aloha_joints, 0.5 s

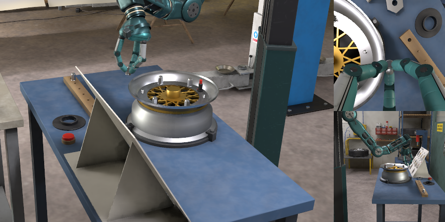R joints -42 31 87 43 -104 97, 397 394 173, 14 17 -97, 73 -68 -2, 8, tips 0 -12 151, 11 6 151, -11 6 152. Torso joints 824. Base. Camera 264 2001 813, 1 -90 -44, -100 -3 4
[-0.738, 0.545, 1.514, 0.758, -1.813, 1.697, 0.06, 0.000, -0.012, 0.151, 0.011, 0.006, 0.151, -0.011, 0.006, 0.152, 0.824, 0.000, 0.000, 0.000]

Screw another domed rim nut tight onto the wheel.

[-0.863, 0.741, 1.098, 0.731, -1.933, 1.557, 0.15, 0.000, 0.013, 0.135, -0.020, -0.012, 0.125, 0.020, -0.012, 0.125, 0.824, 0.000, 0.000, 0.000]
